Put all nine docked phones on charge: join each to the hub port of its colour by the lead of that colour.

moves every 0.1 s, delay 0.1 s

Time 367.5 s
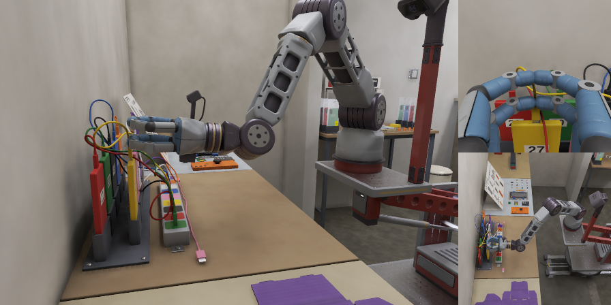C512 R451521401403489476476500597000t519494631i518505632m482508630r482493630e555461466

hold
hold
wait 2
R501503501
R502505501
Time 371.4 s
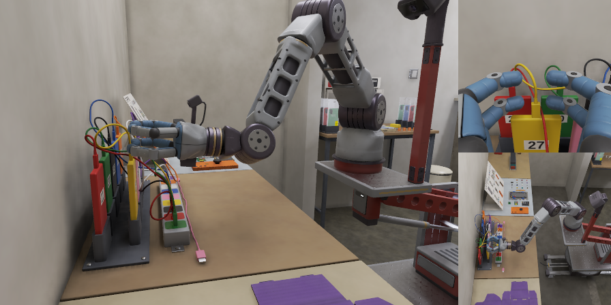C512 R451524401403489476476500597027t519478630i518522630m482522631r482478631e554462465

R514497504502499498500
R528495505507497497500
R543494507517493495500
R548496505529490494500
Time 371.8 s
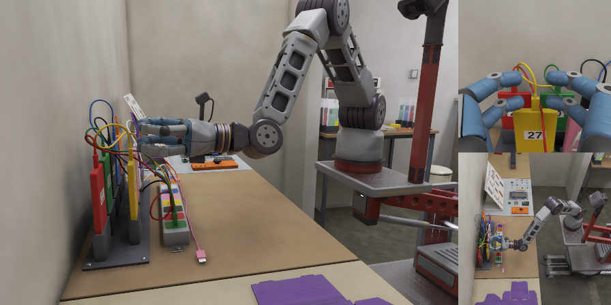C512 R460523403404494473473493596027t519478630i518522630m482522631r482478631e561453469

R542497501539486495500
R531502497545483498500
R524504495546480501500
R519506493545478503500
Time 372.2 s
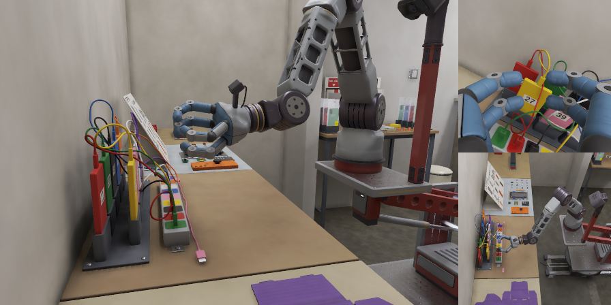C512 R475522403411516458456450575028t519478630i518522630m482522631r482478631e570441477

R515506492543476505500
R511508491542473506500
R509509491541471507500
R508509491538471508500
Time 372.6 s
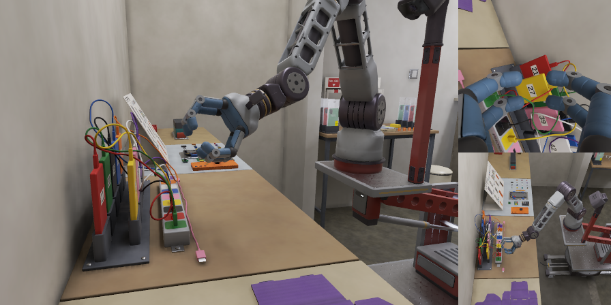C512 R483527399428544447447415502028t519478630i518522630m482522631r482478631e573435485

R506509491533471509500
R504510492529471508500
R503510491529469509500
R503511489529467509500
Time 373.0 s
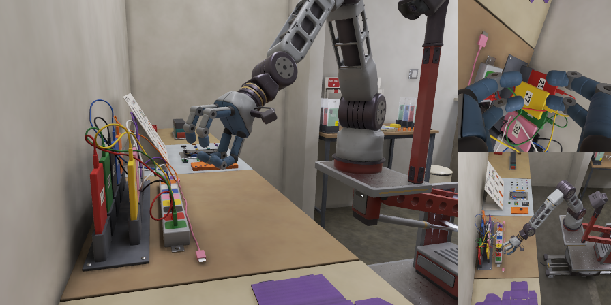C512 R486531395442560445467421449028t519478630i518522630m482522631r482478631e572436486

R502512490526467509500
R502511490522469508500
R502510490520469507500
R501513489522465508500
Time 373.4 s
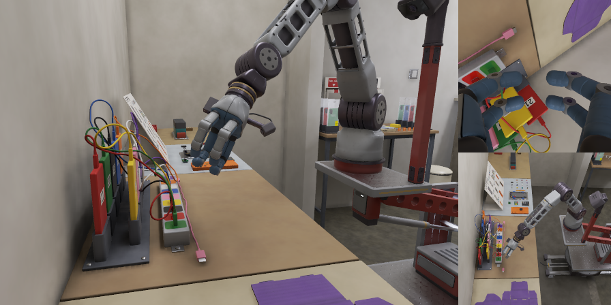C512 R488537391461575447516449415028t519478630i518522630m482522631r482478631e566440482

R501515488523460509500
R501518487522456509500
R500520488520455508500
R499522488519454507500
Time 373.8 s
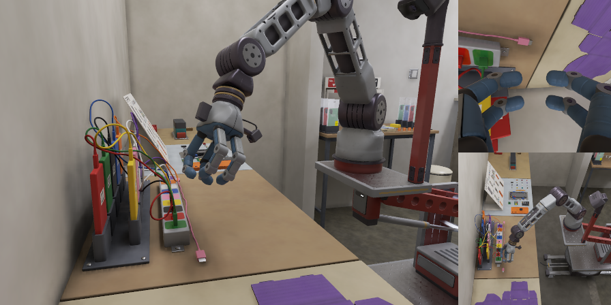C512 R489544386479588456570482431028t519478630i518522630m482522631r482478631e559450474

R499524488518453506500
R499529489516453504500
R499533491514455503500
R499536493511463501500
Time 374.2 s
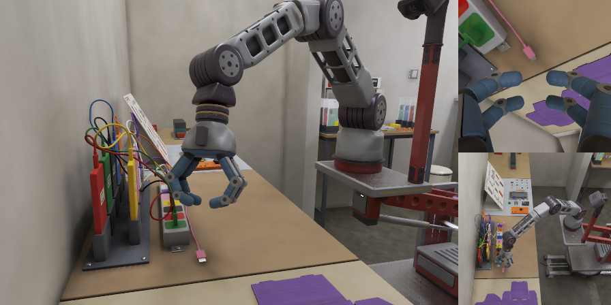C512 R489555381497596472599500490028t519478630i518522630m482522631r482478631e550468464

R499535495509473500500
R499528497505485499500
R500518498502495499500
R500509500
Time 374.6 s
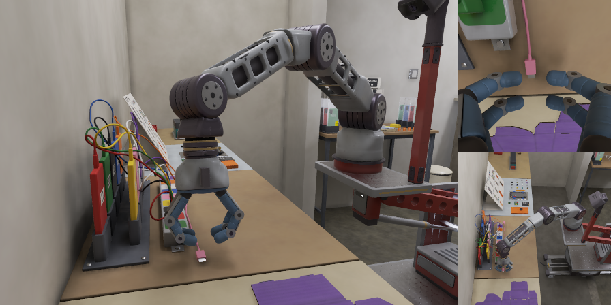C512 R489568380505598483597499524028t519478630i518522630m482522631r482478631e546481458

hold
hold
hold
R499501499
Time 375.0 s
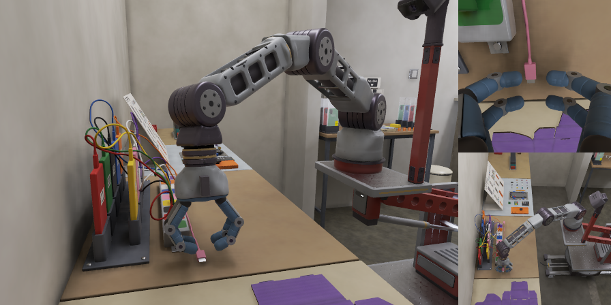C512 R489570380505598483597499523028t519478630i518522630m482522631r482478631e546482458

R499504499500500501500
R499507499
R499509499500499501500
R499510500
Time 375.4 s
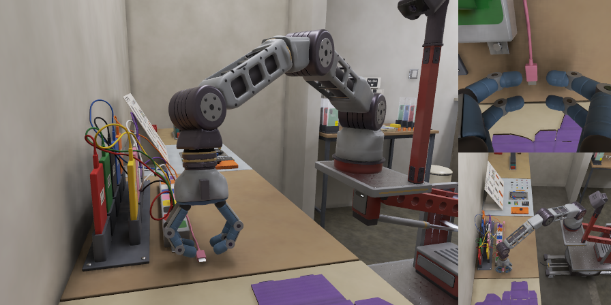C512 R488572379504598483597500523028t519478630i518522630m482522631r482478631e546482457

R500510500
R502507500
R504503501
R509500502
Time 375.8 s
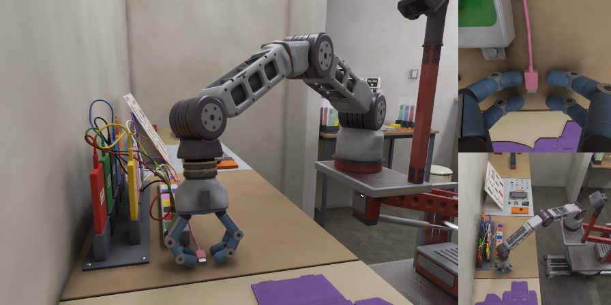C512 R489576380504598483597500524028t519478630i518522630m482522631r482478631e546483457

R516500503
R523500505
R526499506
R524500506
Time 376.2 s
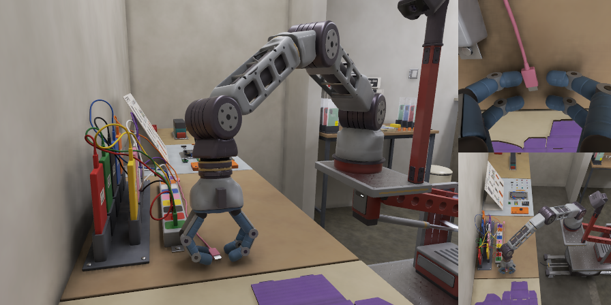C512 R498576382504598483597500524028t519478630i518522630m482522631r482478631e551475458

R521500505
R513500503
hold
hold
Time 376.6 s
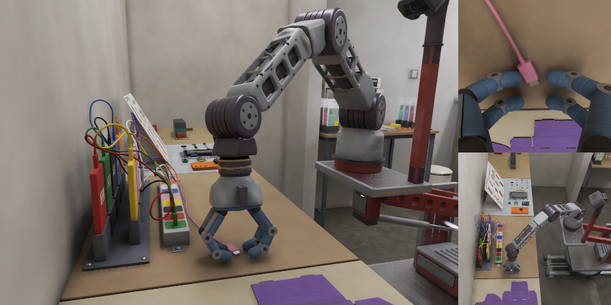C512 R504576383504598483597500524028t519478630i518522630m482522631r482478631e554470459

hold
R498494500t500501500i500499500m500498500r500502500
R496489500t500505500i500495500m500495500r500505500
R495488505503496502500t500502499i500497499m500496498r500504498
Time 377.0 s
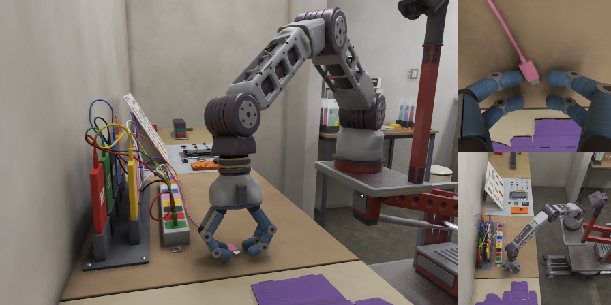C512 R503573383504598483597500524025t519480630i518521630m482521631r482479631e554470459

R494492511507490503500t500500501i500499500m500499500r500501500
R492494516511486504500t500502500i500498500m500498500r500502500
R488498519513484505500t500502499i500495498m500495498r500505498
R488500518513484505500t500501500i500500501m500499500r500501500
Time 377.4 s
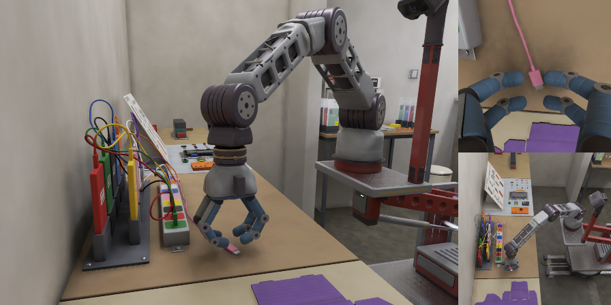C512 R500571389501600495592501539021t519482631i518518630m482518630r482482630e554470459

R490501516511486505500i500499500m500499500r500501500
R494500510507491503500t500504498i500495498m500495498r500505498
R497499505503496502500t500501500i500500501m500501501r500499501
Ri500501501
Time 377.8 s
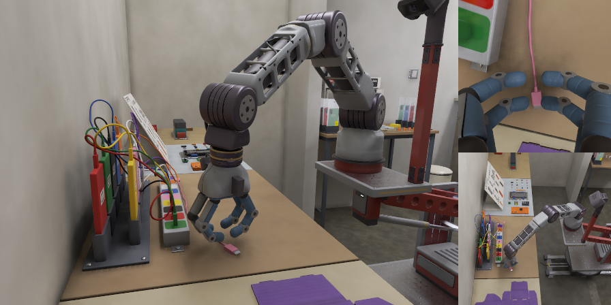C512 R496571395494600508584500554013t519485629i518514629m482514629r482486629e553472458

R500500500501500500500
hold
R500500500
hold
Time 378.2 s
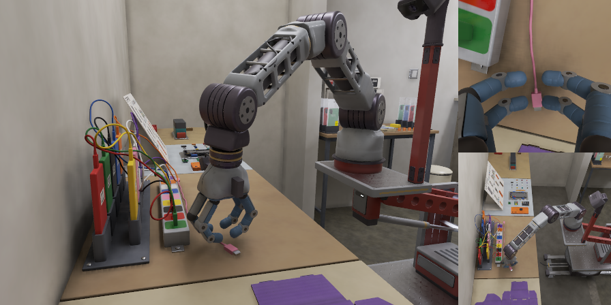C512 R496571395494599509584500555017t519483630i518517630m482517630r482483631e553472457

R499501501500498500500
R499503502500497500500
R499505503500496500500
R498507503500496500500
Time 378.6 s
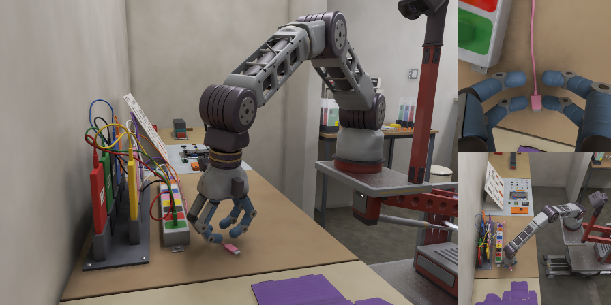C512 R495572396494599509582500558017t519483630i518517630m482517631r482483631e553472458

R498509502499497500500
R500510502
R500508501
R500506500
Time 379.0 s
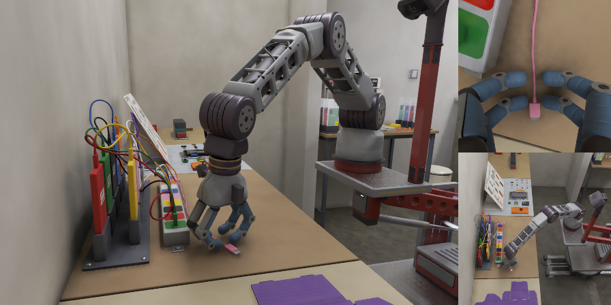C512 R495576396494599508580500560017t519483630i518517630m482517631r482483631e553473458

hold
R500501500
hold
R500501500
Rt500502500i500499500m500498500r500502500
Rt500505500i500495500m500495500r500505500
hold
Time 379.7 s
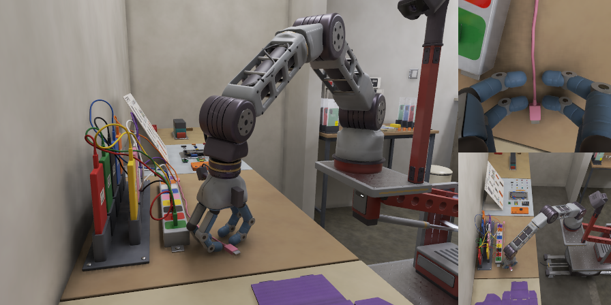C512 R495576396494600508580500560016t519484630i518516630m482516630r482484630e552473457

Rt500504500i500495500m500495500r500505500
Rt500503500i500495500m500495500r500505500
Ri500495500
Rt500503500i500495500m500496500r500504500
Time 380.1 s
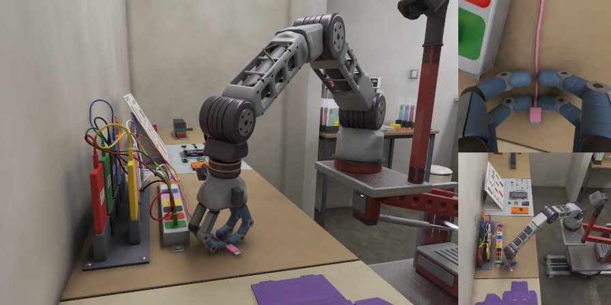C512 R495577396494600508580500560005t519489630i518510631m482510630r482490630e552473457

Rt500504500i500495500m500496500r500504500
Ri500495500m500498500r500504500
Rt500504500i500495500m500501500r500499500
Rt500504500i500494500r500499500
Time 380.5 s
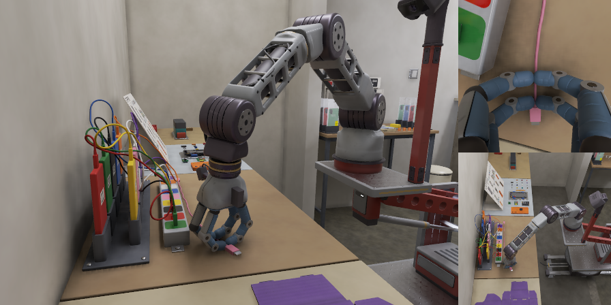C512 R495576396494600508580500560000t519493631i518505632m482509631r482492631e552473457

Rt500505500
Rt500506499
Rt500506498i500495498
Rt500503497i500495497m500497499r500503499
Rt500506494i500490493m500493496r500507496
Rt500509492i500485490m500488493r500512493
Rt500507495i500488493m500492496r500508496
